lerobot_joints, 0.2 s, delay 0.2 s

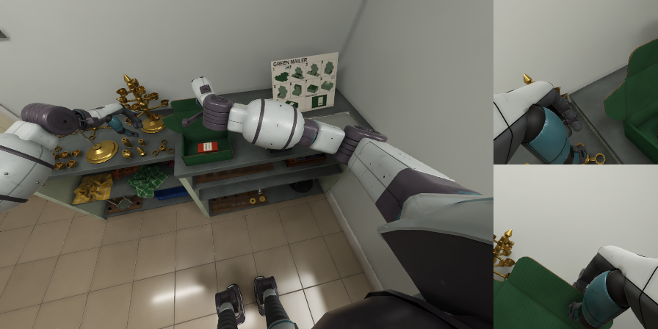R joints 69 31 -68 113 -8 -72 71, 773 13 273, 61 5 -79, 78 7 62, 0, tips 21 47 152, 29 67 155, 5 64 154. L joints 52 57 -37 99 66 -49 19, 758 316 197, 11 -29 -95, -96 22 -18, 26, tips 22 -35 153, 30 -81 155, 6 -81 155. Torso joints 530. Base. Camera 144 -17 694, 54 -13 -83, -24 -97 0
{"right_j1.pos": 68.7, "right_j2.pos": 31.4, "right_j3.pos": -67.6, "right_j4.pos": 112.6, "right_j5.pos": -7.6, "right_j6.pos": -71.5, "right_j7.pos": 71.0, "right_grip.pos": 0, "right_thumb_x.pos": 21.2, "right_thumb_y.pos": 46.7, "right_thumb_z.pos": 152.4, "right_index_x.pos": 29.4, "right_index_y.pos": 67.0, "right_index_z.pos": 154.8, "right_middle_x.pos": 5.4, "right_middle_y.pos": 64.3, "right_middle_z.pos": 154.2, "left_j1.pos": 52.0, "left_j2.pos": 56.9, "left_j3.pos": -37.2, "left_j4.pos": 99.3, "left_j5.pos": 65.7, "left_j6.pos": -48.9, "left_j7.pos": 18.7, "left_grip.pos": 22, "left_thumb_x.pos": 21.6, "left_thumb_y.pos": -34.8, "left_thumb_z.pos": 153.2, "left_index_x.pos": 29.6, "left_index_y.pos": -80.9, "left_index_z.pos": 154.6, "left_middle_x.pos": 5.7, "left_middle_y.pos": -81.3, "left_middle_z.pos": 154.5, "t1.pos": 530.1, "forward.pos": 0.0, "left.pos": 0.0, "turn_left.pos": 0.0}

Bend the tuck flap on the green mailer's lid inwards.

{"right_j1.pos": 60.7, "right_j2.pos": 32.1, "right_j3.pos": -69.7, "right_j4.pos": 111.8, "right_j5.pos": -35.8, "right_j6.pos": -65.1, "right_j7.pos": 82.8, "right_grip.pos": 0, "right_thumb_x.pos": 22.6, "right_thumb_y.pos": 57.6, "right_thumb_z.pos": 149.0, "right_index_x.pos": 29.5, "right_index_y.pos": 56.0, "right_index_z.pos": 150.7, "right_middle_x.pos": 6.1, "right_middle_y.pos": 60.0, "right_middle_z.pos": 152.4, "left_j1.pos": 52.5, "left_j2.pos": 56.7, "left_j3.pos": -37.3, "left_j4.pos": 99.0, "left_j5.pos": 65.8, "left_j6.pos": -49.5, "left_j7.pos": 18.6, "left_grip.pos": 22, "left_thumb_x.pos": 21.7, "left_thumb_y.pos": -34.4, "left_thumb_z.pos": 153.2, "left_index_x.pos": 30.1, "left_index_y.pos": -81.1, "left_index_z.pos": 154.7, "left_middle_x.pos": 5.7, "left_middle_y.pos": -81.9, "left_middle_z.pos": 154.6, "t1.pos": 529.6, "forward.pos": 0.1, "left.pos": 0.1, "turn_left.pos": 0.0}
